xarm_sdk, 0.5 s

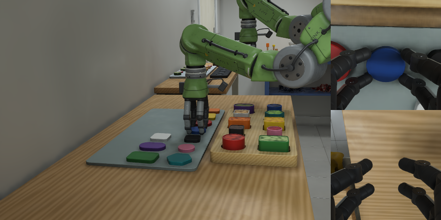R 342 -459 138, 0 0 -100, -1 100 0, 31, tips 18 -24 147, 18 24 146, -18 24 146, -18 -24 146. L 459 11 23, 1 0 -100, 0 100 0, 35, tips 19 25 147, 18 -26 147, -18 -25 147, -18 25 147. Base. Camera 244 1045 342, 28 -93 -24, -96 -27 -5
right.set_servo_cartesian([341.6, -458.7, 138.3, -180.0, 0.3, -179.7])
right.set_gripper_position(212)
right.move_thumb(18.1, -23.8, 146.7)
right.move_index(18.4, 23.7, 146.5)
right.move_middle(-18.4, 24.1, 146.5)
right.move_ring(-18.4, -23.9, 146.3)
left.set_servo_cartesian([459.1, 11.4, 23.3, -180.0, 0.3, -179.9])
left.set_gripper_position(239)
left.move_thumb(18.6, 25.5, 147.5)
left.move_index(18.4, -26.0, 147.0)
left.move_middle(-18.4, -25.4, 147.1)
left.move_ring(-18.4, 25.4, 147.1)
base.move(0.0, 0.0, 0.0)

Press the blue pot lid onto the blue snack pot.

right.set_servo_cartesian([342.3, -459.0, 138.0, -179.9, 0.2, -179.7])
right.set_gripper_position(216)
right.move_thumb(18.5, -23.4, 146.8)
right.move_index(18.4, 24.0, 146.3)
right.move_middle(-18.4, 24.2, 146.4)
right.move_ring(-18.4, -24.0, 146.2)
left.set_servo_cartesian([453.9, 8.4, 37.5, -180.0, 0.1, -180.0])
left.set_gripper_position(137)
left.move_thumb(18.6, 22.5, 145.5)
left.move_index(18.4, -21.0, 145.0)
left.move_middle(-18.4, -20.4, 145.1)
left.move_ring(-18.4, 21.4, 145.1)
